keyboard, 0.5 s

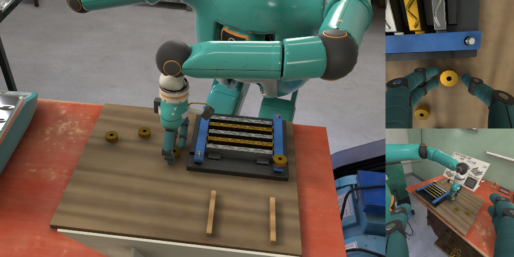R -127 408 1120, 42 32 -85, -83 -23 -50, 126, tips 0 -75 146, 12 74 147, -12 74 147. L -19 694 776, 0 100 0, -22 1 -97, 38, tips 0 28 145, 12 -27 146, -12 -27 146. Base. Camera 725, 2 63 78, 100 -3 0

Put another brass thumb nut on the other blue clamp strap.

L> x15 thumb 0 -10 0 index 0 4 0 middle 0 6 1
